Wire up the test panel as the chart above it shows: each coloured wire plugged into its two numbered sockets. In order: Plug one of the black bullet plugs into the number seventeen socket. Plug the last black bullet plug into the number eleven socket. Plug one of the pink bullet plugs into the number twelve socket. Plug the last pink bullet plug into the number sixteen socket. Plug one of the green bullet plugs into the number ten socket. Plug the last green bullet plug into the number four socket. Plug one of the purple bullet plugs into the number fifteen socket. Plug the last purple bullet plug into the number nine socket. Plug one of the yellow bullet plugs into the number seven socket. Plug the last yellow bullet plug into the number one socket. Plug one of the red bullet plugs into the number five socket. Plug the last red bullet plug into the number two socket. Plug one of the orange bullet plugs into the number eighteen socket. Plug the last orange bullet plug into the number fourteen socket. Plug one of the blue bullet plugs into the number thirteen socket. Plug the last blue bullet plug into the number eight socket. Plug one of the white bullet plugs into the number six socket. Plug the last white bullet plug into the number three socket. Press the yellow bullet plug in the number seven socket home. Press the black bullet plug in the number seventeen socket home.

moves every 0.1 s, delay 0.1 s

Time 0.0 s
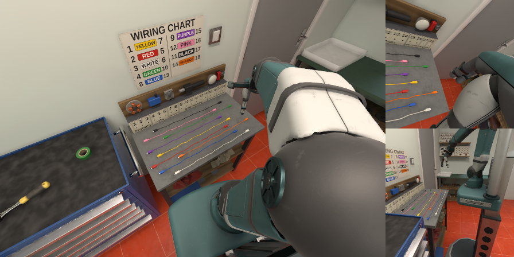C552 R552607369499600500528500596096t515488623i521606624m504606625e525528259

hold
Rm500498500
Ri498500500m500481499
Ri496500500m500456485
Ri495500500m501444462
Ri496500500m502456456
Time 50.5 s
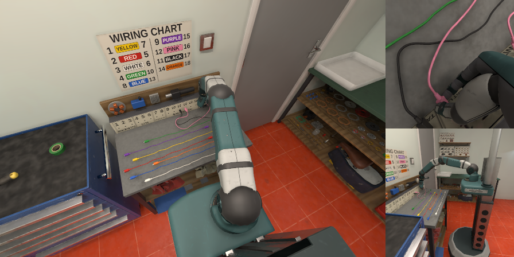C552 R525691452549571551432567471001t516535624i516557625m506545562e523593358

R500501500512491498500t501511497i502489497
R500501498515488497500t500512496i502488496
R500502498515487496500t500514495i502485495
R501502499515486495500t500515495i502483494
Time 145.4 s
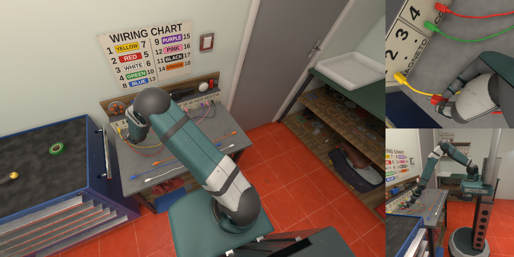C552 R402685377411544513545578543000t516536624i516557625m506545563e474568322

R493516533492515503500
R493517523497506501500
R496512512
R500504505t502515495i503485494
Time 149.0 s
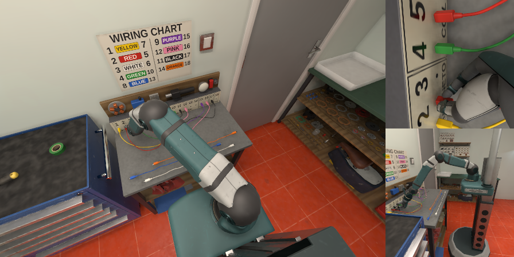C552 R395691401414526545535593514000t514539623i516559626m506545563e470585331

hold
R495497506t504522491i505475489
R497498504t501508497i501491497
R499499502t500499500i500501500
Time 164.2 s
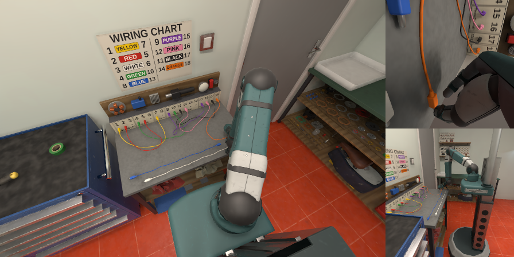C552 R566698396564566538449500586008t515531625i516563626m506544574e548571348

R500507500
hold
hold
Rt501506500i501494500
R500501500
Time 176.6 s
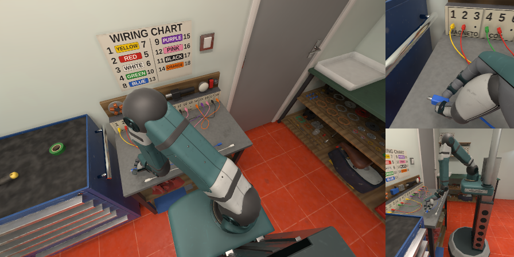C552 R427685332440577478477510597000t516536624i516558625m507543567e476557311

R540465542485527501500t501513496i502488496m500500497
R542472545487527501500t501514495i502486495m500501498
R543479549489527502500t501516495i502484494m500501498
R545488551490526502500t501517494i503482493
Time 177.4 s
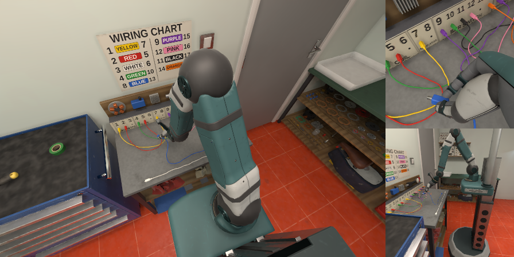C552 R459667370427568503543542579000t516537624i516558625m507545563e505540314

R546511554495520501500
R545514553496519502500
R545515553497518502500
R544516553497517502500
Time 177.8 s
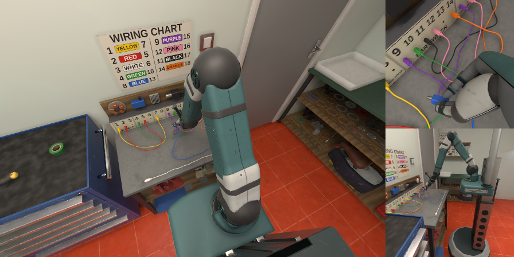C552 R476671391428567519562549561000t516537624i516558625m507545563e511545324

R544517553497516502500
R543518553497515502500
R541519553497514502500
R535522551498512502500
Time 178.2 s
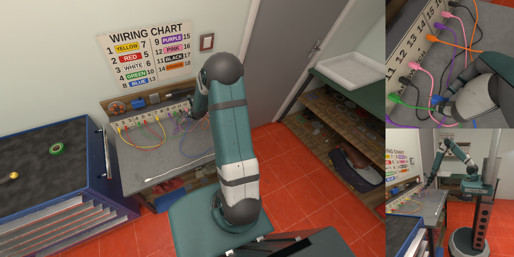C552 R493678413432566532573554543000t516537624i516558625m507545563e517554336

R528525548499510502500
R514525538
R503522527500501500500
R498514514
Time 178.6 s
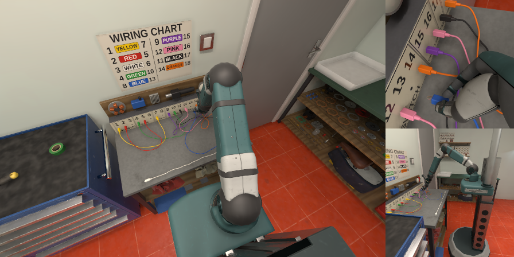C552 R503687432435565539576557531000t516537624i516558625m507545563e521567347

hold
Rt502514495i503485494
Rt501509497i502490496
R500501500501501501500t500507498i501492497
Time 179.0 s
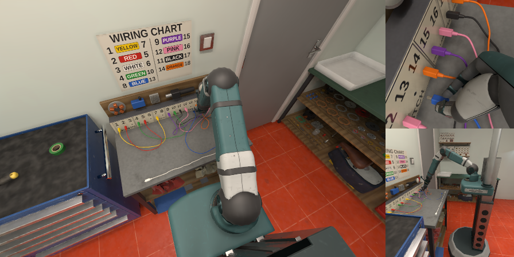C552 R503691435435566538576557532000t516537624i516558625m507545563e521571350

R499502499504504503500
R499504498508507506500t501507498
R498505497510509508500
R497505498509509508500
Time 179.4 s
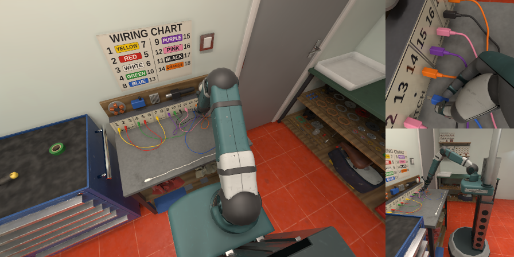C552 R502691435435561546575558531001t516536625i516558625m507545563e521572350

R497503503506505506500
R496501508
R496500510t499509497
R497500509
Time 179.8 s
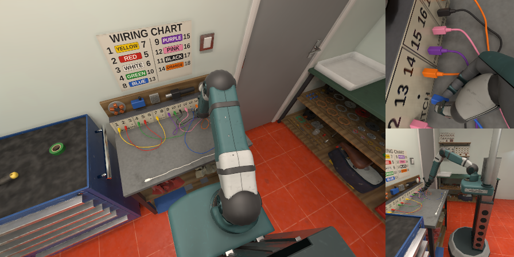C552 R501692437434551556573561530001t517536625i516558625m507545563e520574351

R498500506
R498500505
R498500504
R498500504500501501500
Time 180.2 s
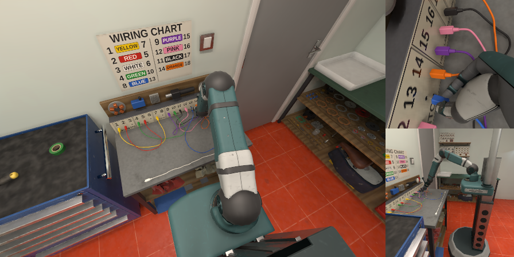C552 R500692440434551556573561531001t516536624i516558625m507545563e519576352

R499499502502503504500
R499499501505506506500t501509497
R500500501507507508500t502511497i502489497
R500500501507508509500t502513496i502487496
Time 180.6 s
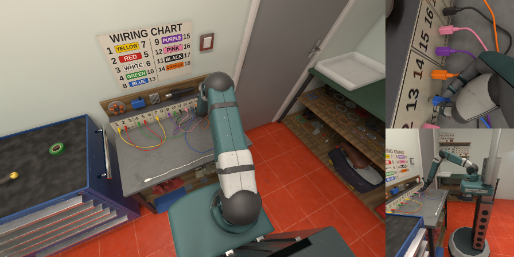C552 R500692440435546560571564529000t514536624i516558625m507545563e519576352

R500500501506508510500t502514495i502486495
R500501501506508510500t503516494i503483493
R500502500505509511500t503514495i503485494
R499502500504508511500t503512496i502487496
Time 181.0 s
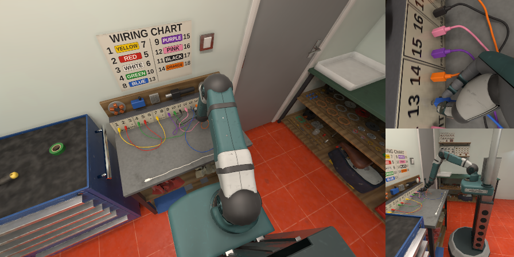C552 R500692441437531571566570527000t514537624i516558625m507545563e518579353

R499501500502505507500t503511497i502489497
R499500501501502503500t503513496i502487496
Rt503514495i502485494
Rt503516494i502483493
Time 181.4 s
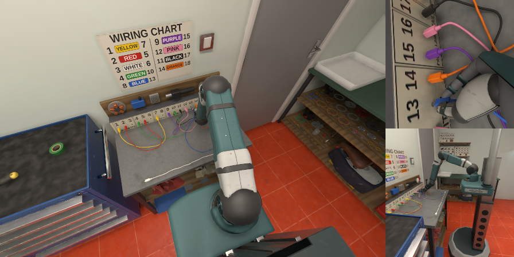C552 R500692441440522577560576525000t513537624i516558626m507545563e518581354

Rt504521492i504479491
R498498502t505526489i505474488
R497497503t505527488i503473487
R496496503
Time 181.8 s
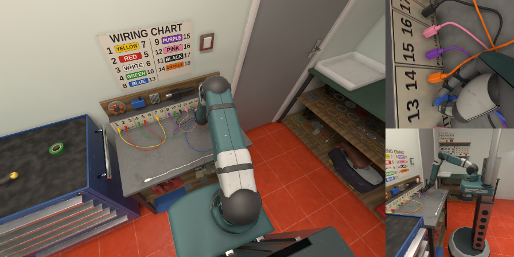C552 R500692441440522577560576525000t509541623i523556625m507545563e518580354

R495498503i501474487
R493498504500499500500
R491498507
R491498510
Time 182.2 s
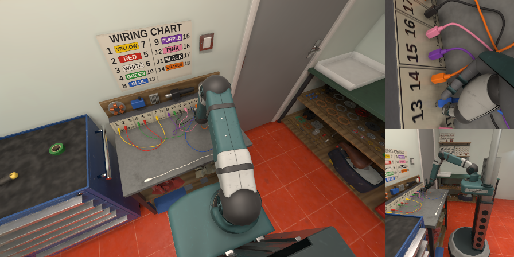C552 R499691442440522577560576525000t506539623i517556625m507545563e517580354

R489499511
R489499510
hold
R492499506
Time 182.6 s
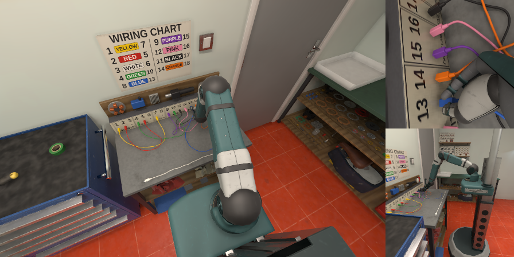C552 R498691444440522577559577525000t505539623i517556625m507545563e517581354

hold
R493499506
R496500503501500500500t512518494i503481492m500500502
R498500501t510503499i500495498m500499504
R500500500500500500500t508493501i498506500m500497509
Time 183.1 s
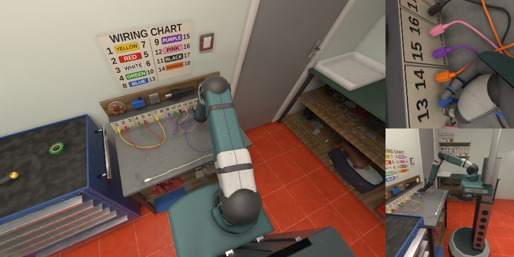C552 R499690444440522577560577524000t506539623i518556625m507545563e517581354

R502498499500500500500t508491501i496508500m500498509
R507494491500501500500t508492501i498508500m499500507
R514488481500501498500t503496501i497506501m499500502
R519485472501494489500t500499500i497504500m500501502
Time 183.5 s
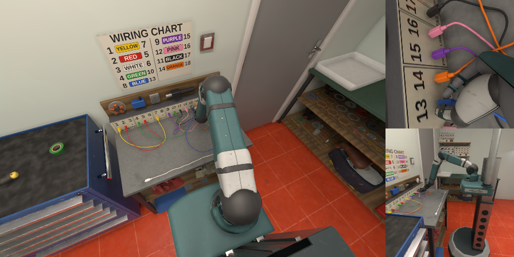C552 R501690442441522577560577524007t515531624i516563625m507543573e518579353

R521487468501485478500i499500500m500500501
R519491470501479470500t499501500i500498500
R516494472501476467500
R514495474501474466500
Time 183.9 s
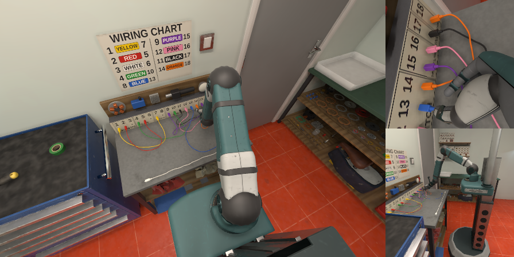C552 R508685429436538567573558536009t515530624i515565625m506543574e523569349

R514495475500474467500i500499500
R513495476499473467500
R512496476499473467500
R511497476499472468500
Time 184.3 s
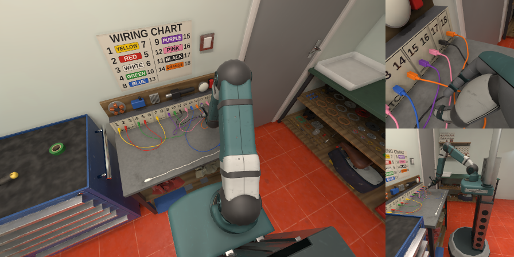C552 R515684418441568543573522565008t515530624i515564626m506543574e527561344

R510498476499472469500
R510498476498471469500
R511500475498471469500
R511501473498470469500
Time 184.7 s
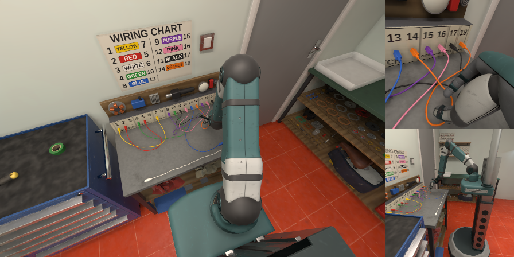C552 R520684407465591522545495589008t515530624i515564626m506543574e529555339

R511502471498470470500
R512505468497470470500
R514508466497470471500
R517514462497472472500
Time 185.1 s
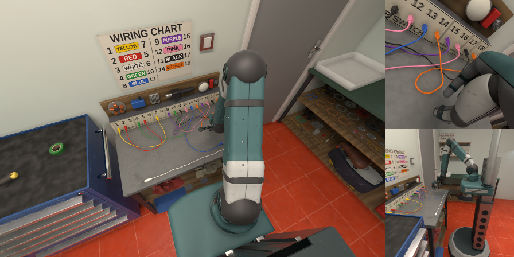C552 R527685394501599512499488599008t515530624i515564626m506543574e530551336

R519518459497476475500
R518519463498485483500
R514518472499493491500
R508511485499498496500
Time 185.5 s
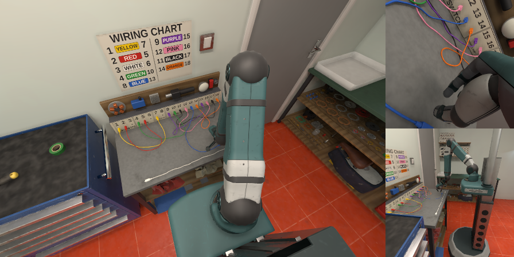C552 R535691378530594514464498593008t515530624i515564626m506543574e532553337

R504504495
hold
hold
R502500500502497497500
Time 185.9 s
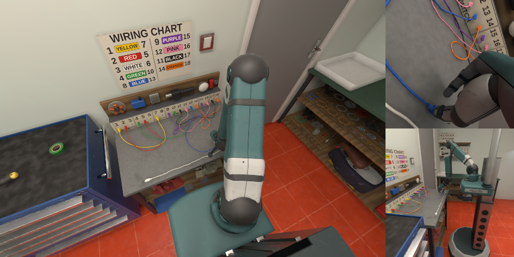C552 R537694374533593513462500593008t515530624i515564626m506543574e534556339

R504499500504493493500
R506500499506490489500
R507502499507489488500
R506510499505491489500
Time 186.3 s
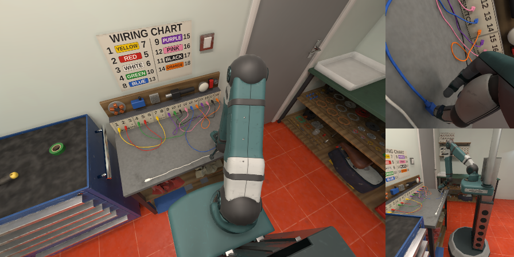C552 R539694375540589521455499589008t515530624i515564626m506543574e534557341

R504516500503494492500
R502517500502497496500
R501513499
R500507500
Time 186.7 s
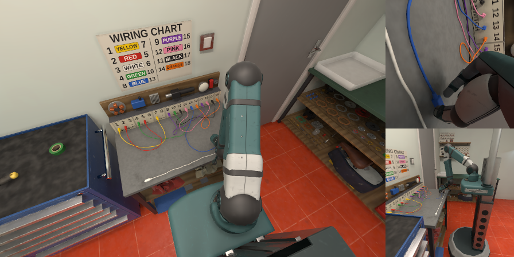C552 R541700375548583530446500584008t515530624i515564626m506543574e535567348

R500503500
hold
hold
R500502500t501505500i501495500
R500501500
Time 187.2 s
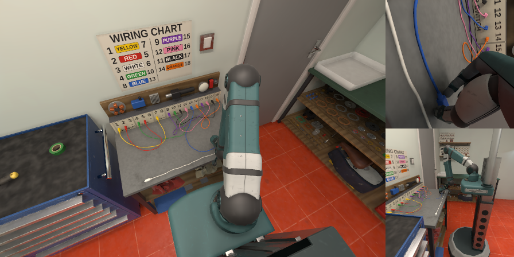C552 R541700375548582531446500584008t515530624i515563625m506543574e535567348

Ri501494500
Rt500505500i501493500
Rt500504500i501492499
Rt500502500i501491499
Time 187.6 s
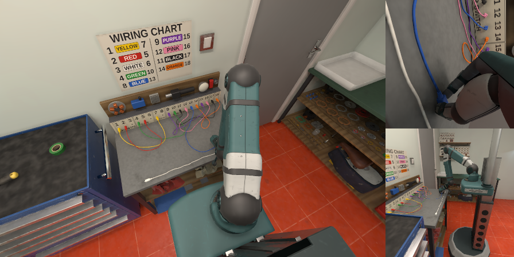C552 R541700375548582531446500584002t515535624i515561626m506543574e535567348

Rt501506498i502490497m500500499
R500501499t502513495i503484494m500500497
R500494499t502519493i504479491
R499486500499499500500m500500497
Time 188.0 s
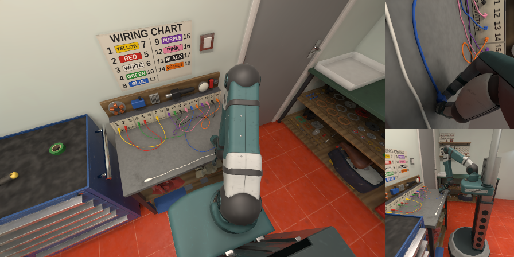C552 R541700375547582531446500584000t515536625i516558626m506543573e535567348

R490478504498495498500t501517494i502483494m500500497
R478475508497489495500t501512496i501489496m500500497
R462480513496480491500t502510497i501491497m500500497
R449486518495474488500m500500497
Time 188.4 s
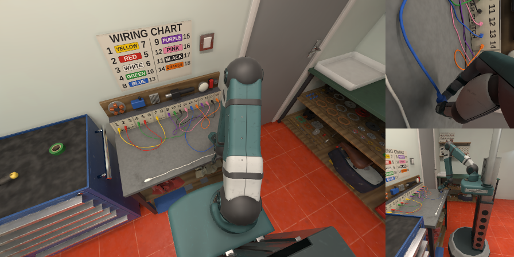C552 R536692376548582532440504580000t515536624i516557626m506544569e531558341

R443491520494471487500t502511496i502488496m500500497
R441492520494471487500t502513496i502486495m500500497
R439493520495471487500t502515495i502484494m500500497
R438495520496472487500t502517494i502482493
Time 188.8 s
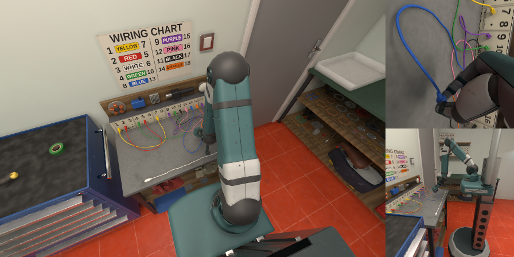C552 R515687385547576545416523550000t515536624i516558626m506544566e519552335

R439496520497473487500t503519493i503481492m500501498
R439496519498473488500i504480492
R439496519498474488500t503520493
R439497520498474488500
